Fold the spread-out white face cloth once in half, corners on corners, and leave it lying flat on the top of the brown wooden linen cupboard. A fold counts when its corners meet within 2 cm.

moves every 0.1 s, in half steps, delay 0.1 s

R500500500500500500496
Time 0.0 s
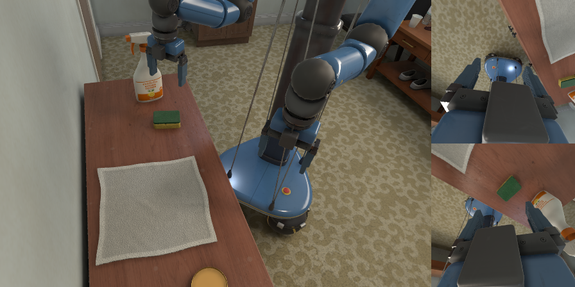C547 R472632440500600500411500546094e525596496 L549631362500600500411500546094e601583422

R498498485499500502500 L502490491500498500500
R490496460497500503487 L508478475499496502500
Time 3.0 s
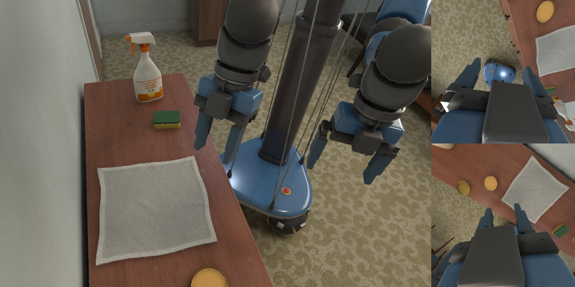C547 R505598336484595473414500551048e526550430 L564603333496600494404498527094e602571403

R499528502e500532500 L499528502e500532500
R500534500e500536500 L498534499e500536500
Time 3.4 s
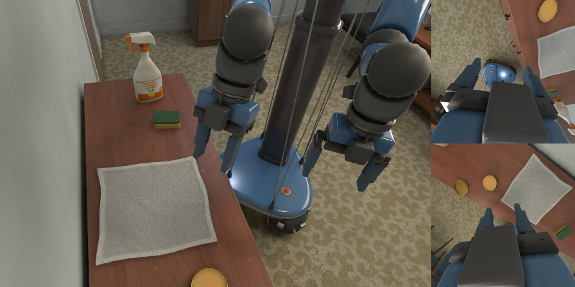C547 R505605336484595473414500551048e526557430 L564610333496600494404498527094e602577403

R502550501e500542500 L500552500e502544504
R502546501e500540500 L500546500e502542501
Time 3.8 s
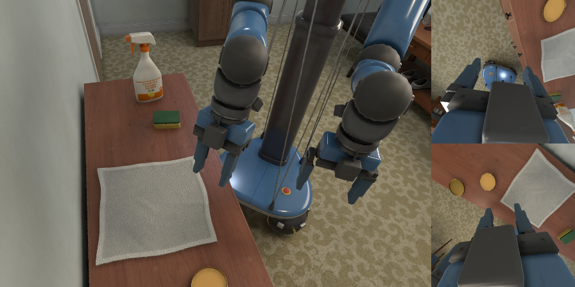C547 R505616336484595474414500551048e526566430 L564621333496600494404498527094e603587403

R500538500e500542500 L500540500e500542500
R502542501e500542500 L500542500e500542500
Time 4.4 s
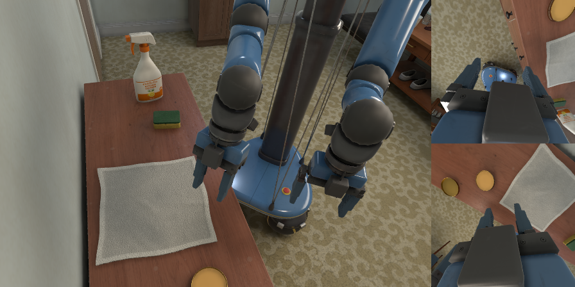C547 R505628336484595473414500551048e526580430 L564633333496600494404498527094e603600403

R499542502e500542500 L499540502e500542500
R500542500e500542500 L500542500e502542501
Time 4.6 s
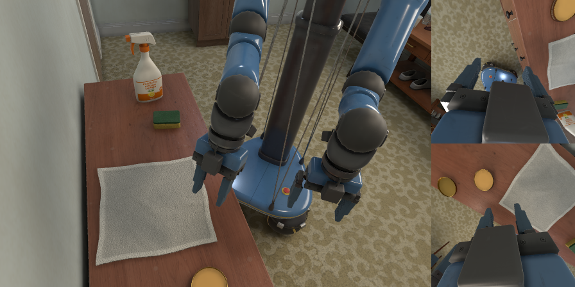C547 R505634336484595473414500551048e526584430 L564639333496600494404498527094e603605403

R502540501e500542500 L500540500e500542500
R502540501e500542500 L502542501e502542501
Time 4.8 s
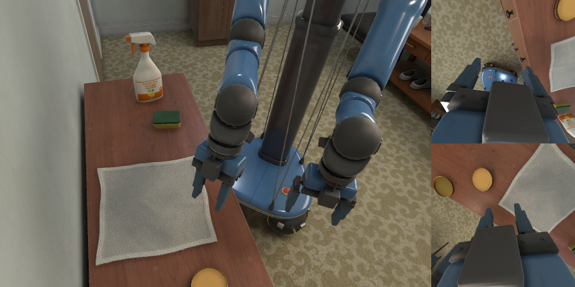C547 R505638336484595473414500551048e526589430 L564644333496600494404498527094e603609403

R500538500e500540500 L502538501e502542501
R500540500e500540500 L502540501e500542500
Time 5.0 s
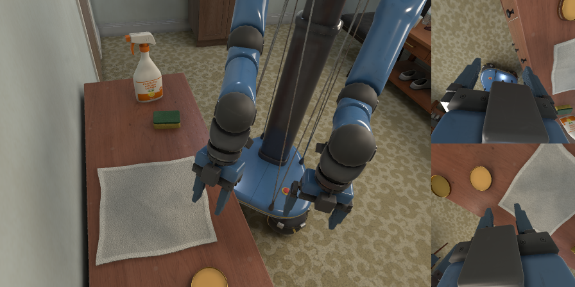C547 R505643336484595473414500551048e526594430 L564648333496600494404498527094e603614403

R500540500e500542500 L500540500e500542500
R500542500e500542500 L500542500e500542500
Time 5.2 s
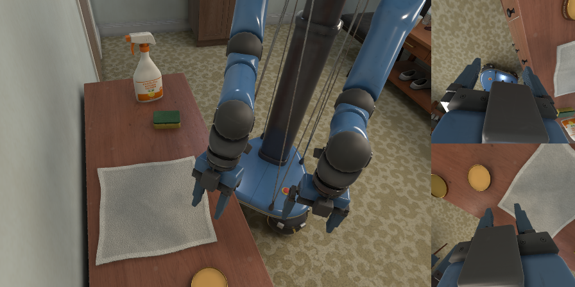C547 R505647336484595473414500551048e526598430 L564653333496600494404498527094e603619403

R500540500e500542500 L500540500e500542500
R502540501e500542500 L500542500e500542500
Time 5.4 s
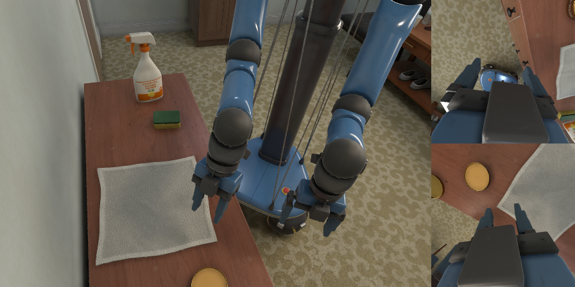C547 R505652336484595473414500551048e526603430 L564657333496600494404498527094e603623403

R502538501e500542500 L500538500e500542500
R499542502e500542500 L500540500e500542500
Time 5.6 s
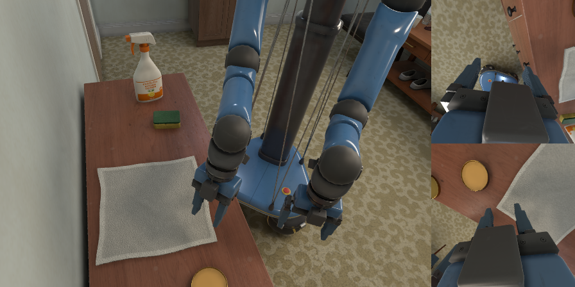C547 R505657336484595473414500551048e526607430 L564662333496600494404498527094e603628403

R499542502e500542500 L500542500e500542500
R500540500e500540500 L499540502e502542501
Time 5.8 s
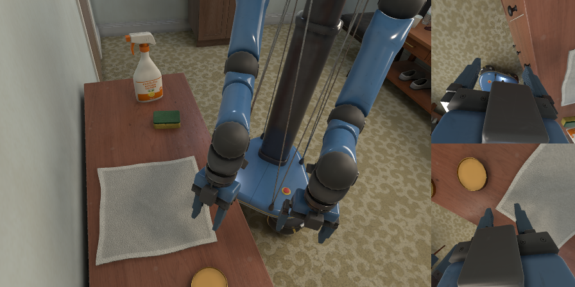C547 R505661336484595473414500551048e526612430 L564666333496600494404498527094e603632403

R500538500e500540500 L500540503e500542500
R502536501e500540500 L502536501e500542500
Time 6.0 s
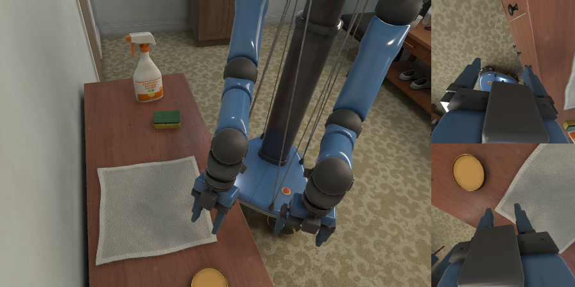C547 R505666336484595473414500551048e526617430 L564671333496600494404498527094e603637403

R502530501e500540500 L500530500e498538499
R500522500e501532498 L500520500e498530499
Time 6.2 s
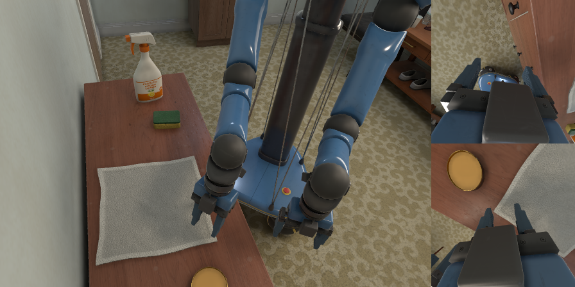C547 R505670336484595473414500551048e526621430 L564675333496600494404498527094e603642403

R500514500e500518500 L500514500e498520499
hold
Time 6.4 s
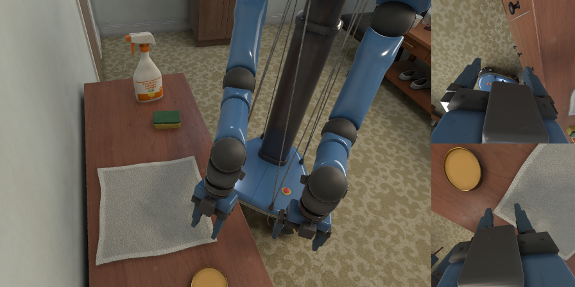C547 R505672336484595473414500551048e526625430 L564677333496600493404498527094e602645403

hold
hold
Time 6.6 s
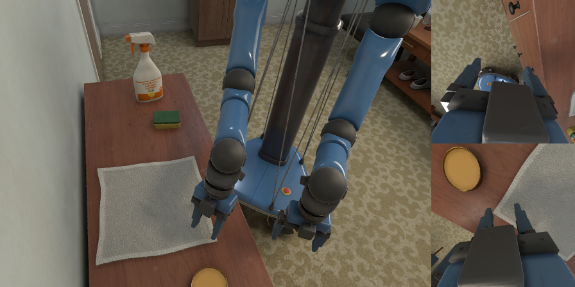C547 R505672336484595473414500551048e526626430 L564677333496600494404498527094e602646403

hold
hold
R499526504
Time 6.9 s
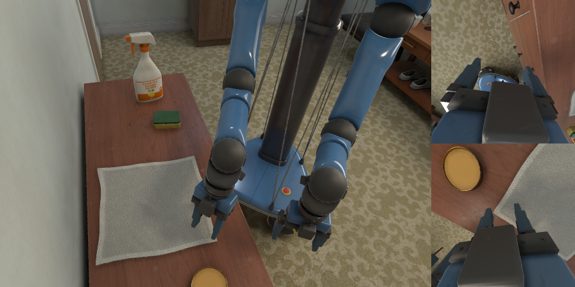C547 R505672336484595473414500551048e526626430 L564677333496600494404498527094e602646403

R498548506
R498548506
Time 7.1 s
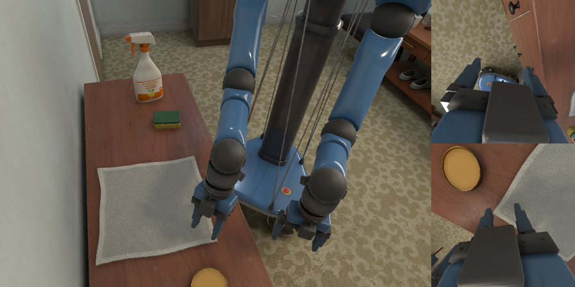C547 R505674336484595473414500551048e526626430 L564677333496600494404498527094e602646403

R499532502
R499518502
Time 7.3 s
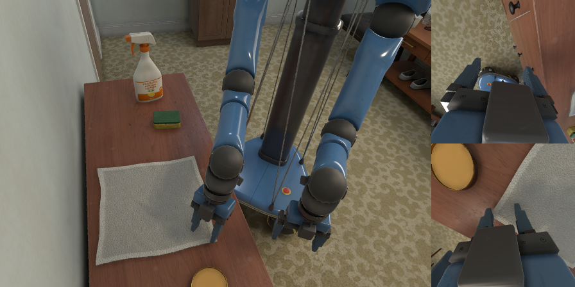C547 R505680337484595474414500551048e526628431 L564677333496600494404498527094e602646403

hold
hold
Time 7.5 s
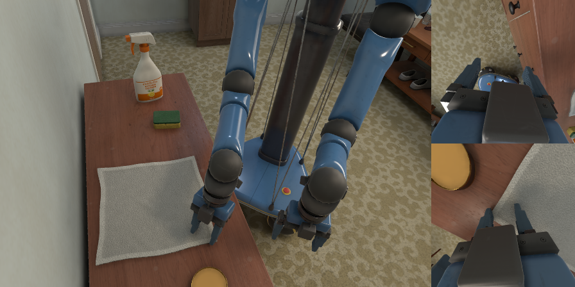C547 R505682337484595473414500551048e526628431 L564677333496600494404498527094e602646403

hold
R502504501
R502506501
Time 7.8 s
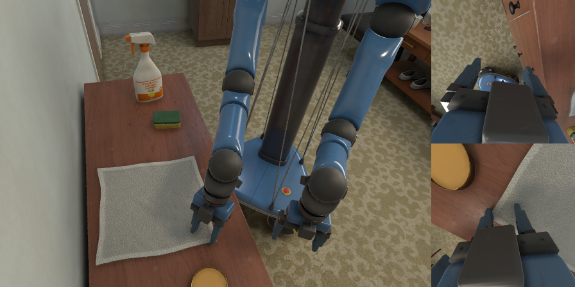C547 R505682337484595473414500551048e526628431 L564677333496600494404498527094e602646403

R500506500
R500508500
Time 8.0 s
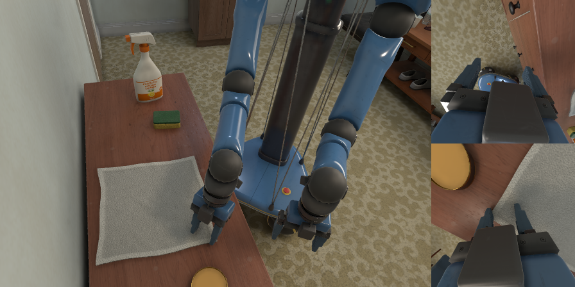C547 R505682337484595473414500551048e526628432 L564677333496600494404498527094e602646403

hold
R499508502501500498490
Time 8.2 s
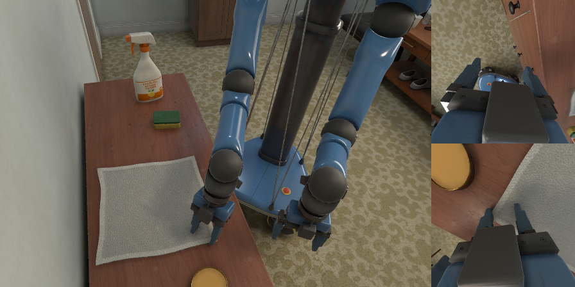C547 R505682337484595473414500551048e526628431 L564677333496600494404498527094e602646403

R496508505501500498490
R491508508500500500490
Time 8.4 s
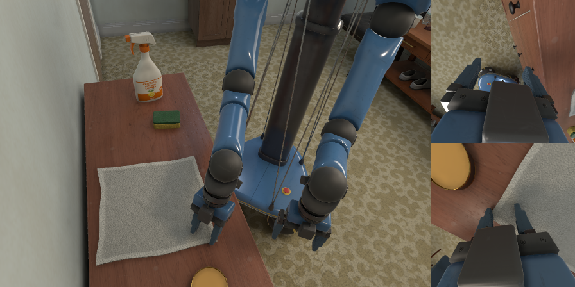C547 R505682337484595473414500551048e526628431 L564677333496600494404498527094e602646403

R488508508500500500490
R486508509502500501490
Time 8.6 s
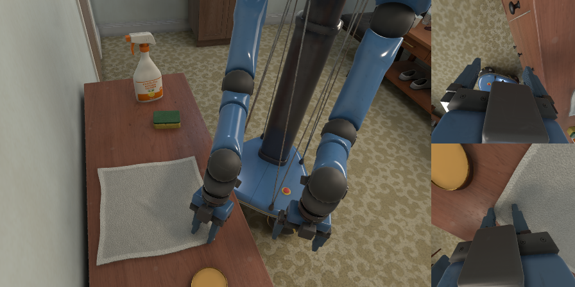C547 R504682337484595473414500551038e526629432 L564677333496600494404498527094e602646403

R486508509502500501490
R486508509501502498490
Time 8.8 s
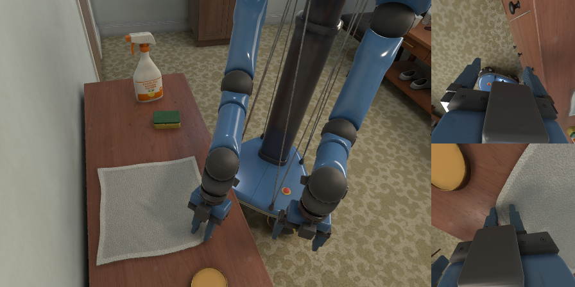C547 R503682338484595473414500551028e525629432 L564677333496600494404498527094e602646403

R486508509501502498490
R486508509500500500491
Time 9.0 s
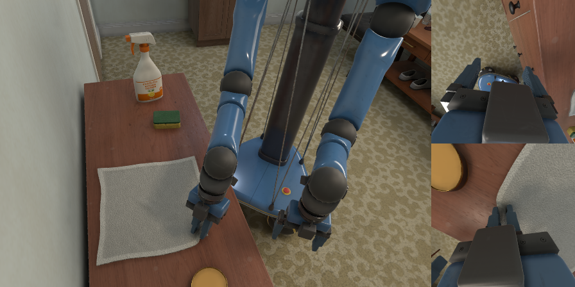C547 R502682339484595473414500552018e525630433 L564677333496600494404498527094e602646403

R492508506500500500495
hold
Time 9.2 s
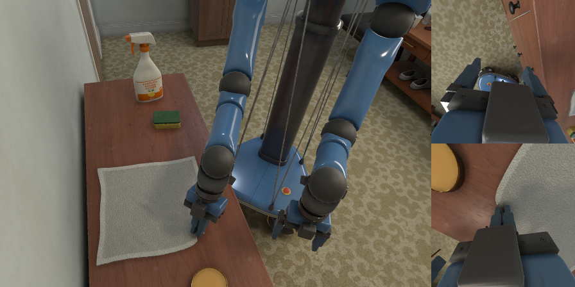C547 R500682340484595473414501552008e524631434 L564677333496600494404498527094e602646403

hold
R495484506
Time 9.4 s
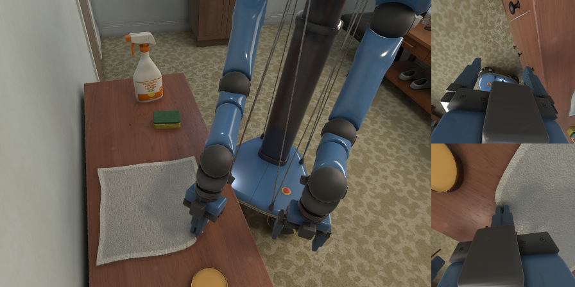C547 R500682340484595473414501552005e524631434 L564677333496600494404498527094e602646403

R488466516
R481444531502500501490
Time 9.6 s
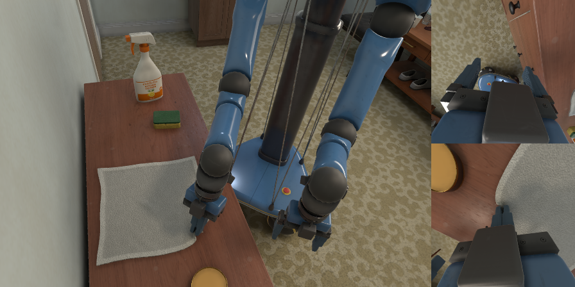C547 R500681340484595473414500552005e524632434 L564677333496600494404498527094e602646403

R474430549
R467430562
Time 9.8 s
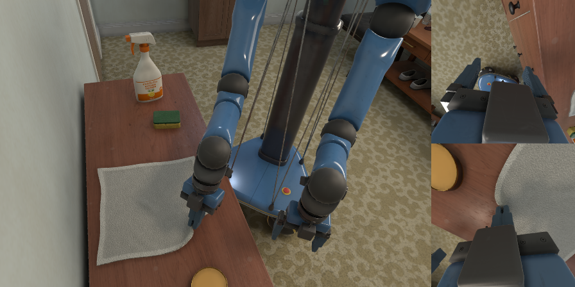C547 R497675343484595474414500552004e523634436 L564678333496600494404498527094e602646403

R465442570500502500500
R468458576496516499500
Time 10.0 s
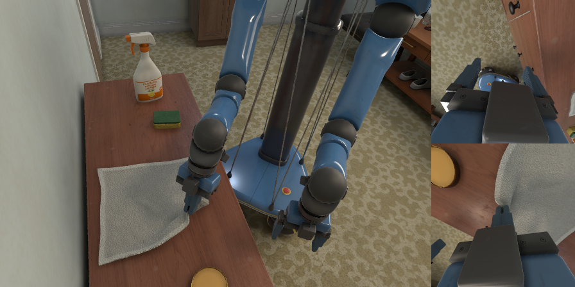C547 R494668350484595473414500552004e521638439 L564677333496600494404498527094e602646403

R471470579490534499500
R477484575483554501500
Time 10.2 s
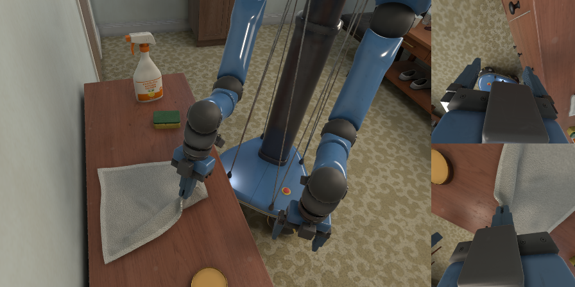C547 R491663356483595473416500553004e520642443 L564677333496600494404498527094e602646403

R481494574479570503500
R488502572477576502500
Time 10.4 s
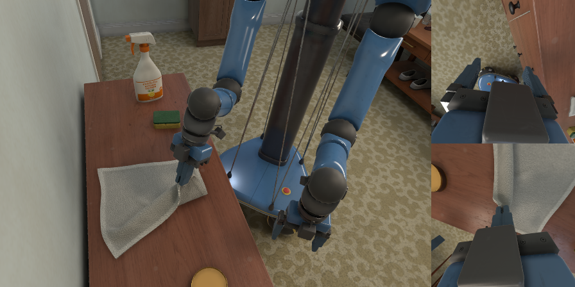C547 R488661364479593471425504566004e520648449 L564677333496600494404498527094e602646403

R492510570476578500500
R496520568475578502500
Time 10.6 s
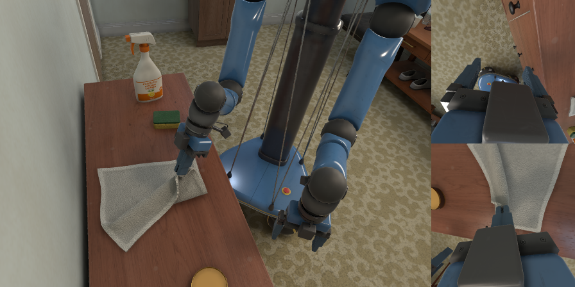C547 R487661372470591470445509583004e523654455 L564677333496600494404498527094e602646403

R500526564476574503500
R501526551480560501500
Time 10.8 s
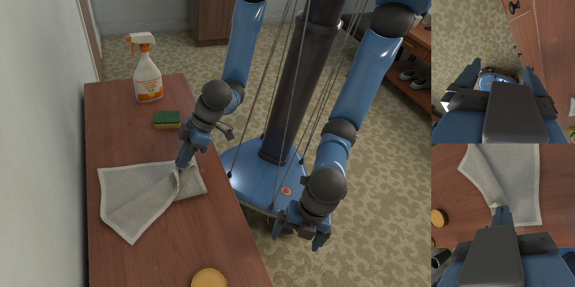C547 R486663382460587472478520595004e526658461 L564677333496600494404498527094e602646403

R501520535487544499500
R501512517493524499500
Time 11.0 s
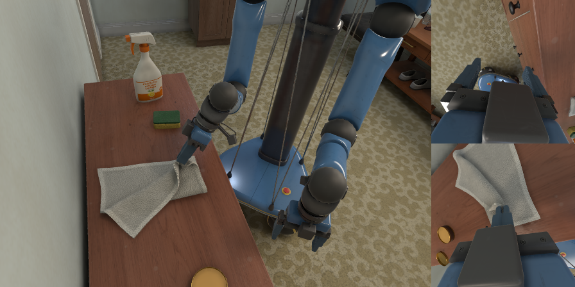C547 R486666388453585476500528596004e528662466 L564677333496600494404498527094e602646403

hold
R500500500500502500500
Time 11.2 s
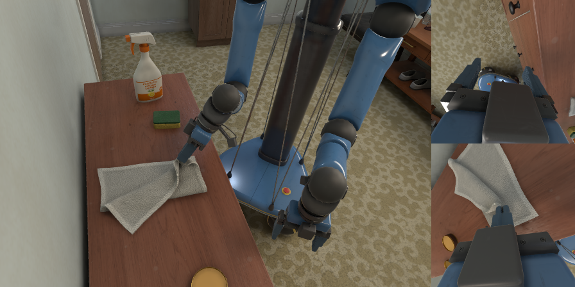C547 R486667390451584478510531595004e529662468 L564677333496600494404498527094e602646403

hold
hold
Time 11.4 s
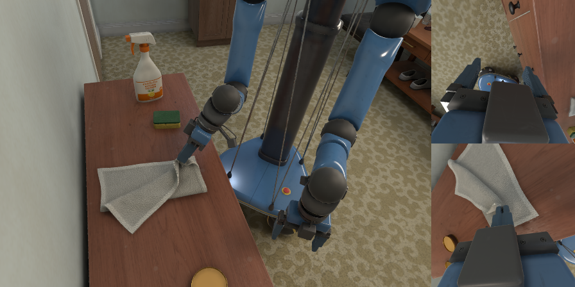C547 R486667390450584478510531595004e529662468 L564677333496600494404498527094e602646403

R505504507494512500500
R509510514490526499500
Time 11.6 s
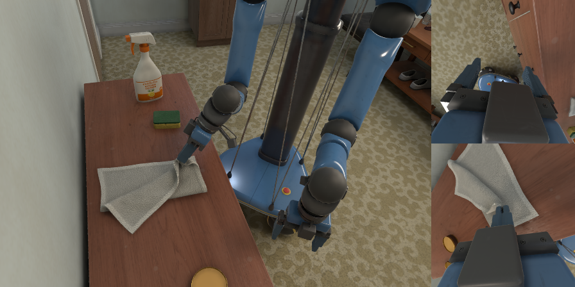C547 R486667390450584479511530595004e529662467 L564677333496600494404498527094e602646403

R513524519487540499500
R511534520486546501500
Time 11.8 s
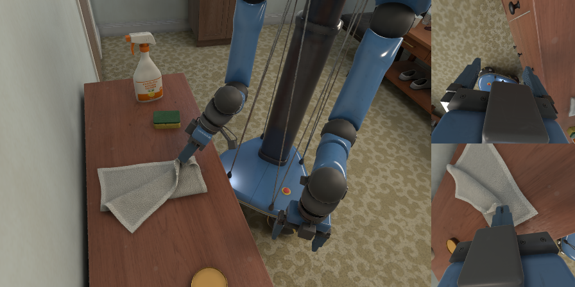C547 R487669391448583480519534592004e530663469 L564677333496600494404498527094e602646403

R507536519489532501500
R504532514494514500526
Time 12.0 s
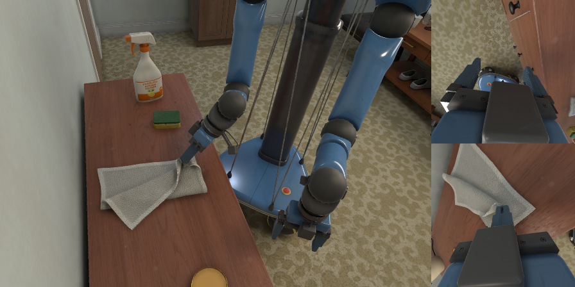C547 R488672393445582485535539585004e532664470 L564677333496600494404498527094e602646403

R501518508
hold
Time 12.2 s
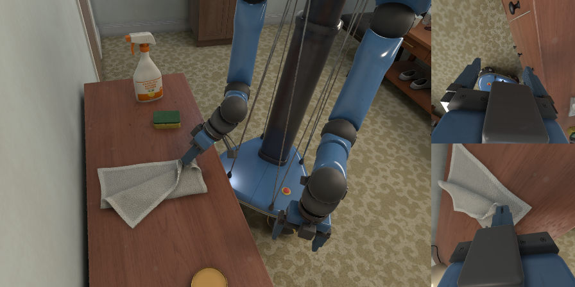C547 R489676395444582486539541582004e532665473 L564677333496600494404498527094e602646403

hold
hold
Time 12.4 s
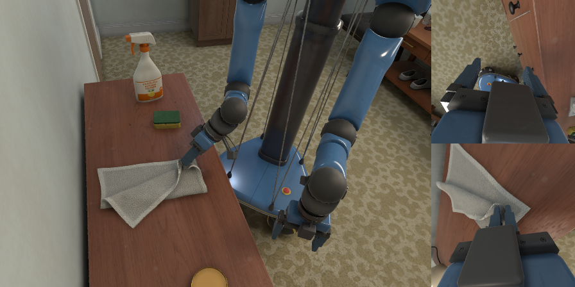C547 R489677395444582486540541582019e532666474 L564677333496600494404498527094e602646403

hold
hold
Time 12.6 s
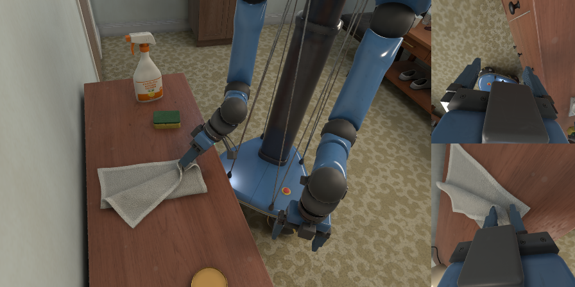C547 R489677395444582486540541582030e532666473 L564677333496600494404498527094e602646403

hold
hold
R503476503
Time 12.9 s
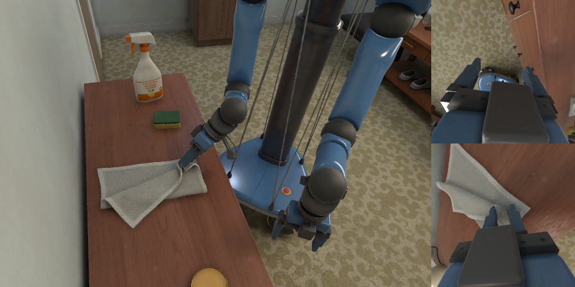C547 R489677395444582486540541582030e532665473 L564677333496600494404498527094e602646403

R503452503503498500503
R493442483507490501500
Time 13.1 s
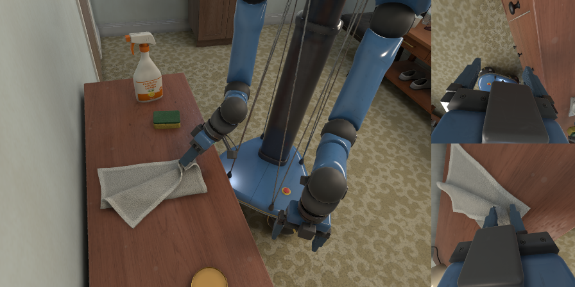C547 R489675395444582486540541582030e532665473 L564677333496600494404498527094e602646403

R480446456513480501509
R464462429518468500500
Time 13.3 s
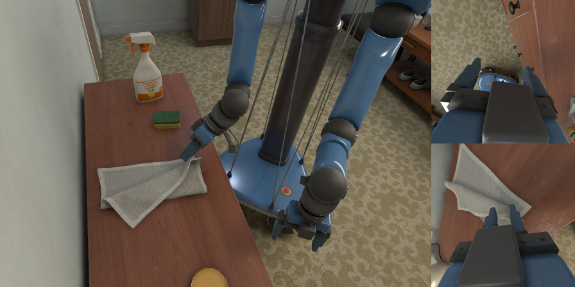C547 R488668394444582486537539584030e532663469 L564677333496600494404498527094e602646403

R453480411523460501513
R445490405523456501500
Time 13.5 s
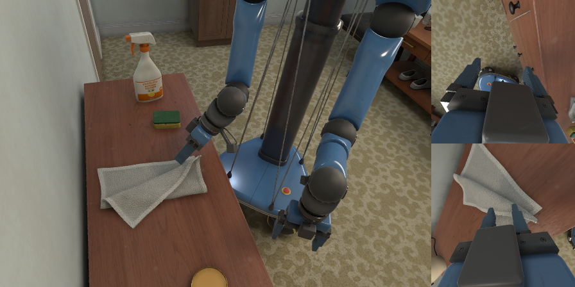C547 R485664387446583486527533591039e529659461 L564677333496600494404498527094e602646403

R440494405523452501504
R436504409524450500500
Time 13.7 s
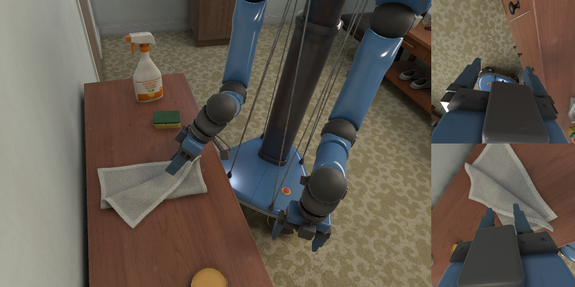C547 R479663376448584485511524596044e525653453 L564677333496600494404498527094e602646403

R432514414523448498500
R430526423521446497500
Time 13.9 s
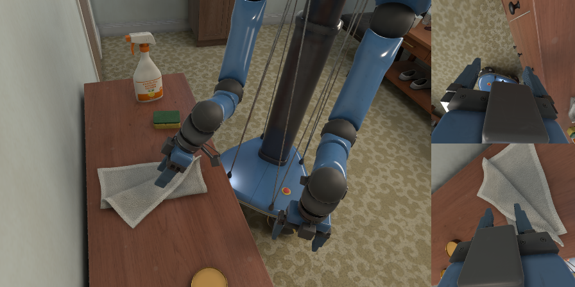C547 R472663366451586484493515599048e520645446 L564677333496600494404498527094e602646403

R429534433518448497500
R438534449514456496500
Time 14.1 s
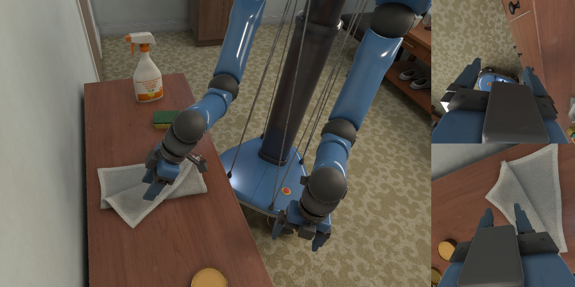C547 R464666357455588482474507596048e515637441 L564677333496600494404498527094e602646403

R454528465510466498500
R475516483504480498500
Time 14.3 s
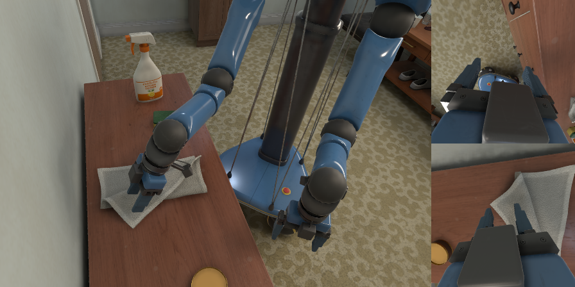C547 R457669352460589480458501591048e509629437 L564677333496600494404498527094e602646403

R493506496500492500500
hold
